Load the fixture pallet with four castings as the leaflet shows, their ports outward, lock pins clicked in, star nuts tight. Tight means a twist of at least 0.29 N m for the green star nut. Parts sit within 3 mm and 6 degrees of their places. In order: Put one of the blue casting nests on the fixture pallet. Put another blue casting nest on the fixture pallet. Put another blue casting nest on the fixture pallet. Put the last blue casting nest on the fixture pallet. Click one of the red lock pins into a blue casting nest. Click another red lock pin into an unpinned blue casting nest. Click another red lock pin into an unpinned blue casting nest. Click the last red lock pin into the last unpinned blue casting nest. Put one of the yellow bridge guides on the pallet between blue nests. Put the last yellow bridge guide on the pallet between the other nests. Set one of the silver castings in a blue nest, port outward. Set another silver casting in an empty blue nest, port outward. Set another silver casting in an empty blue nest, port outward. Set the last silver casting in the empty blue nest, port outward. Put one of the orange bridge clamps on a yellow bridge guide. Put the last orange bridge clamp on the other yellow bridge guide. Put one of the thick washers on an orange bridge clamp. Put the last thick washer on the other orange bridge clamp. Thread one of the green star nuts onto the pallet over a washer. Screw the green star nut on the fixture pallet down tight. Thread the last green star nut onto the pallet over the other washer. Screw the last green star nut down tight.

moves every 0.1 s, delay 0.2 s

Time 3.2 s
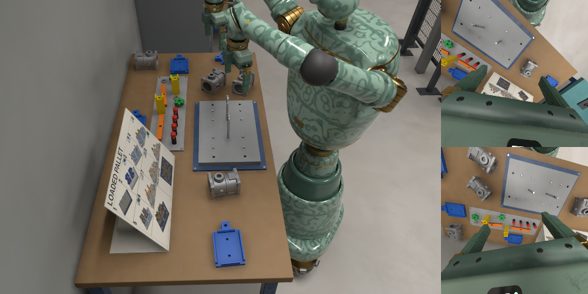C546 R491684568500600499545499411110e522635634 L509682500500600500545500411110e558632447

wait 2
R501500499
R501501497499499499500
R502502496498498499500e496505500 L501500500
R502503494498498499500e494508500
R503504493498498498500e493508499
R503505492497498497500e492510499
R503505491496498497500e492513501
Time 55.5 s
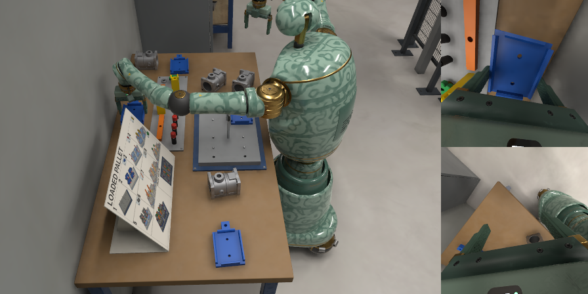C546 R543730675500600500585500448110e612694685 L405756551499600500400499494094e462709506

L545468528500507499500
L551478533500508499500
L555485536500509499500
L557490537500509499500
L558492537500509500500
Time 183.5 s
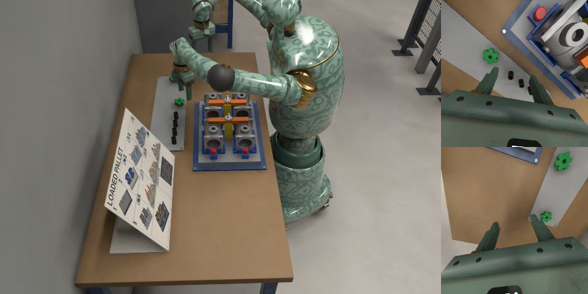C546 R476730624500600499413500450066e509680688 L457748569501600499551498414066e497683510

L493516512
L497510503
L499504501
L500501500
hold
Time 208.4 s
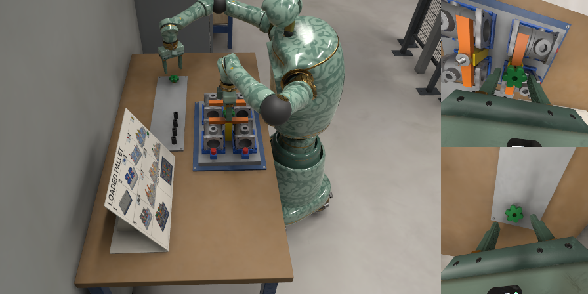C546 R440756627500600500413500451066e495695673 L505737522500600500514500401057e538677458

hold
L500499500500498500500
L500500500
hold
L501500500500501500460
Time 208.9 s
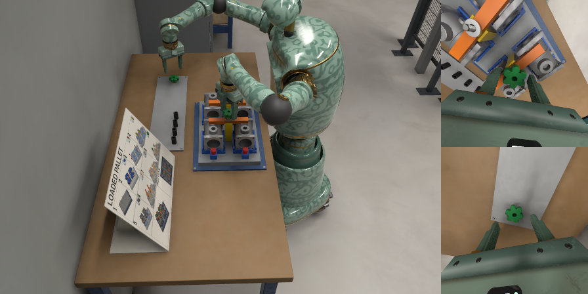C546 R440756627500600500413500451066e495695673 L505737522501600500561500421057e538677458

L501499500500501500460
L501499500500500500460
L501499500500500500490
L501499500500504500490
L501499500500524500490
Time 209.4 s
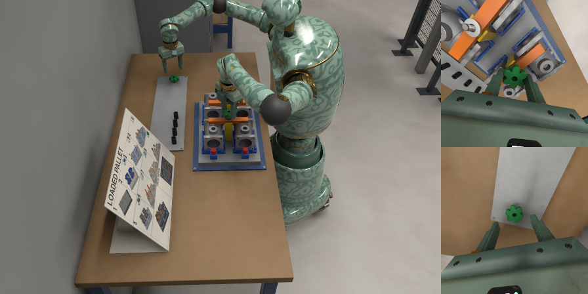C546 R440756627500600500413500451066e495695673 L505737522501600500560500420044e538677458

L501499500500546501500
L501499500500557501500
L501499500500558500500
L501499500500558500500
L501499500501558500500
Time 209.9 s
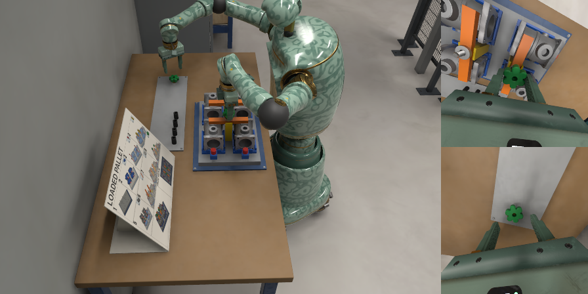C546 R440756627500600500413500451066e495695673 L505737522501600500507500400044e536681457

L501499500501558500500
L501499500501558500500
L501499499500558500500
L501499499500558500500
L501499499500558500500
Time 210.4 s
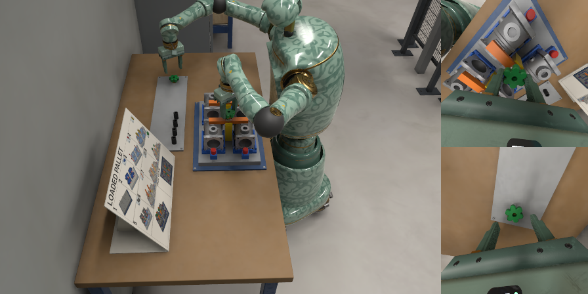C546 R440756627500600500413500451066e495695673 L505737522500600500409500458044e532689456

L501499499500558500500
L501499499500558500500
L500499499500558500500
L500499499501558500500
L500499499501558500500
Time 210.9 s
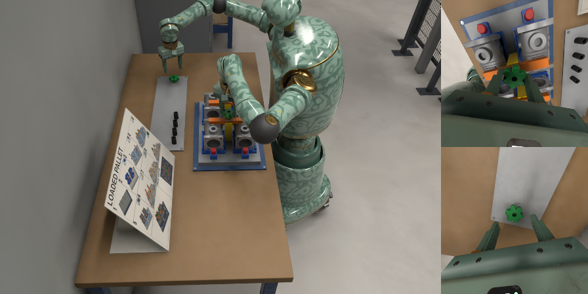C546 R440756628500600500413500451066e495695673 L505737522501600500415501553044e530695456

L500499499501558501500
L500499499501558501500
L500499499501558500500e498508500
L500499500501558500500e499502501
L500499500501558500500e500503499
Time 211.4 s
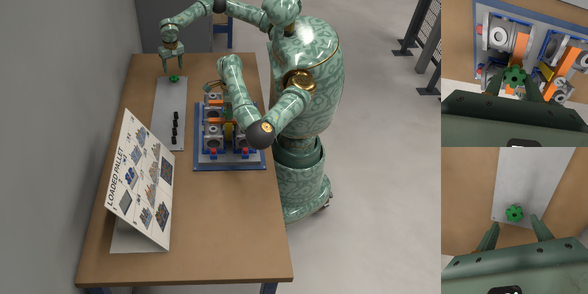C546 R440756628500600500413500451066e495695673 L505737522501600500508500600044e527702457

L500500500501558500500e501503498
L500499500501558500500e501501499
L501499500501554500514e501500500
L501499500500534500513
L501500500500512499500
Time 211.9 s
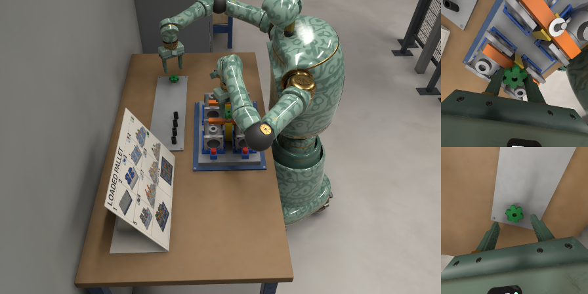C546 R440756627500600500413500451066e495695673 L505737522500600500592500538044e527703457

hold
L500500500500496500500
L501499500500476500500
L501499500500456500500
L500499500500446500500
